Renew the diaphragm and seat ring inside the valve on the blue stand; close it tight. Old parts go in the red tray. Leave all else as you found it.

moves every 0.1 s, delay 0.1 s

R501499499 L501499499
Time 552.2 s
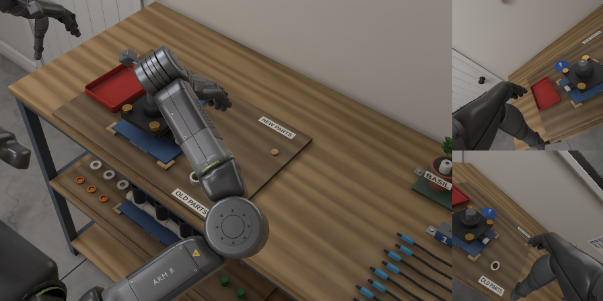C546 R487701469500600500560500580096t515488623i521606624m504606625r487607622l472604602e507684385 L402699530500600500440500420096t515512623i521394624m504394625r487393622l472396602e325696495

E505510
E515533
E527558
E533570
E527558
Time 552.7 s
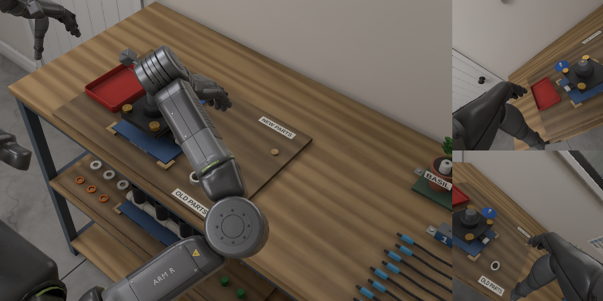C546 R487701469500600500560500580096t515488623i521606624m504606625r487607622l472604602e507684385 L402699530500600500440500420096t515512623i521394624m504394625r487393622l472396602e325696495

hold
hold
hold
hold
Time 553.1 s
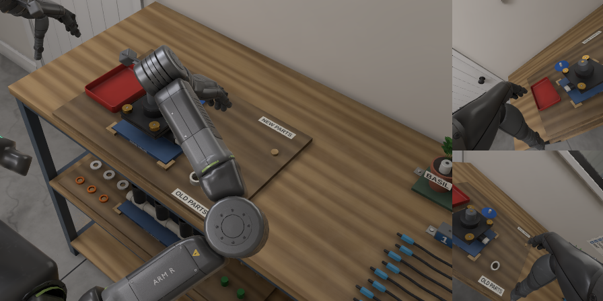C546 R487701469500600500560500580096t515488623i521606624m504606625r487607622l472604602e507684385 L402699530500600500440500420096t515512623i521394624m504394625r487393622l472396602e325696495

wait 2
L501498498
R501495498 L501494498
R501487497501500500500e498492498 L501486497501500500500e505500507
R500477496e497484496 L501477496e510498509
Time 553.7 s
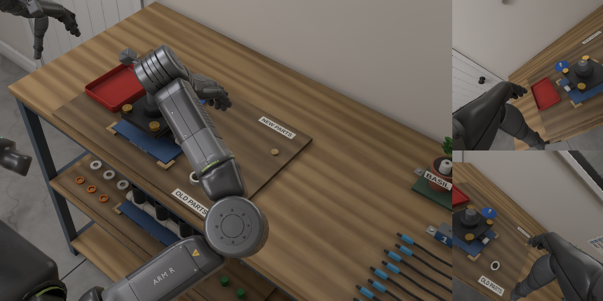C546 R487700468500600500560500580096t515488623i521606624m504606625r487607622l472604602e507683385 L402697530500600500440500420096t515512623i521394624m504394625r487393622l472396602e326696496

R500470496e495477495 L500471496e512493509
R500470497e494476496 L500470497e513488507
R501474499e495477496 L500474499e511486505
R501476500e495477495 L501476501e512485503
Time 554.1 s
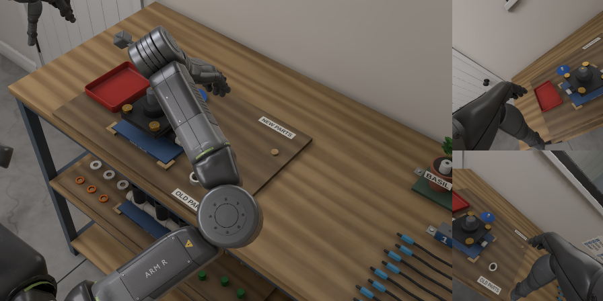C546 R486689468501600500560499580096t515488623i521606624m504606625r487607622l472604602e505676384 L401686529501600501440501420096t515512623i521394624m504394625r487393622l472396602e330693496

R502481501e497480496 L502481501e509487503
R501483501e497481496 L502482500e509488503
R501486501e498483497 L502485500e510492503
R501492500500500500500e499489499 L501492500e509498504
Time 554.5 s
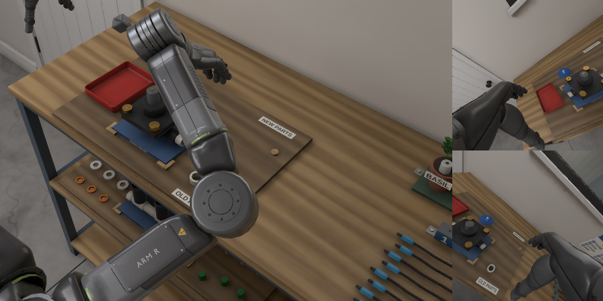C546 R487681468500600500560500580096t515488623i521606624m504606625r487607622l472604602e502665383 L401678530501600500440501420096t515512623i521394624m504394625r487393622l472396602e335687495

Le507502504
R501501499
hold
L501497499500500500500
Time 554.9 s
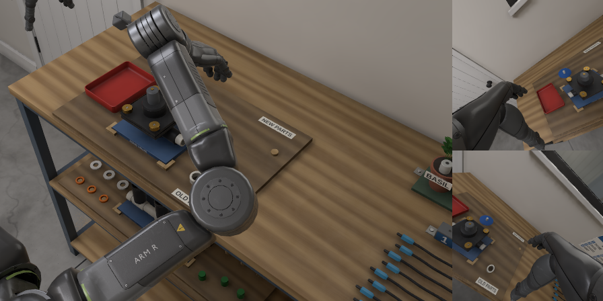C546 R487681469500600500560500580096t515488623i521606624m504606625r487607622l472604602e503665383 L402678530501600500440501420096t515512623i521394624m504394625r487393622l472396602e337688496

hold
B501498499
B504491495
B508480490
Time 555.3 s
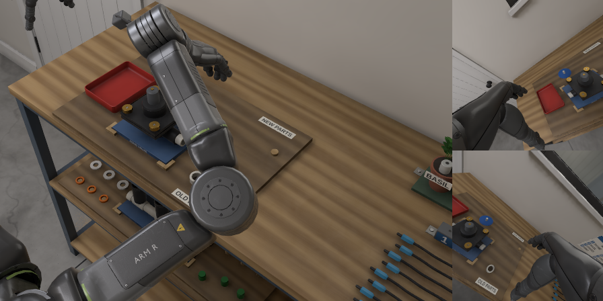C546 R487680468501600500560500580096t515488623i521606624m504606625r487607622l472604602e504665382 L403678530501600500440500420096t515512623i521394624m504394625r487393622l472396602e339688496

B513469483
B518458478
B521450473
B523444470
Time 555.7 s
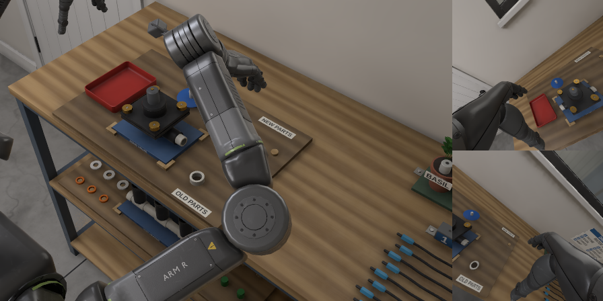C546 R512681457500600500565500576096t515488623i521606624m504606625r487607622l472604602e522665369 L431678524500600500435500424096t515512623i521394624m504394625r487393622l472396602e365687494

B524439468
R498498497500500500500 L498498497500500500500 B525439468
B524441469
B522446470
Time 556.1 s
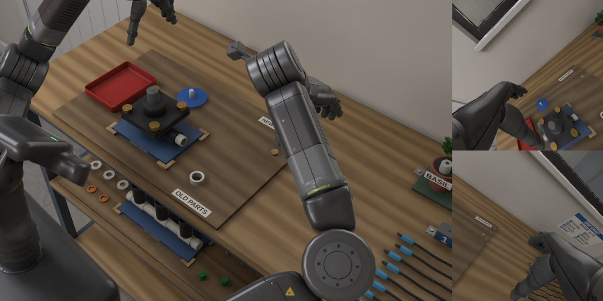C546 R545681437500600500572500570096t515488623i521606624m504606625r487607622l472604602e547665350 L471678511500600500428500431096t515512623i521394624m504394625r487393622l472396602e401687488

B519451474
R499498498 B516461479
B512471484
B508482490
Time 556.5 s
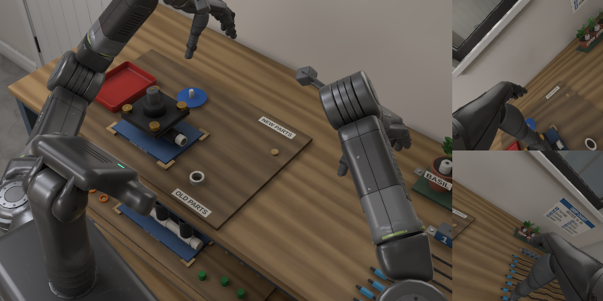C546 R568681421500600500576500565096t515488623i521606624m504606625r487607622l472604602e563665334 L499678500500600500424500435096t515512623i521394624m504394625r487393622l472396602e427688482

hold
hold
hold
hold
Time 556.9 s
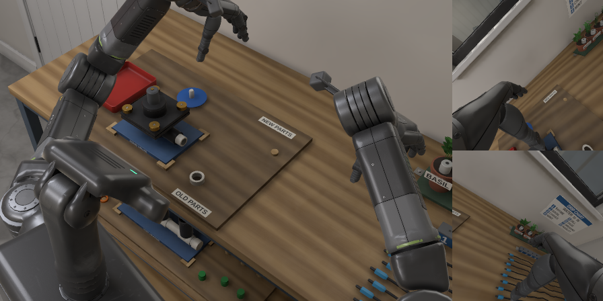C546 R569681420500600500577500564096t515488623i521606624m504606625r487607622l472604602e564664333 L500678499500600500423500436096t515512623i521394624m504394625r487393622l472396602e429688481

hold
hold
hold
hold
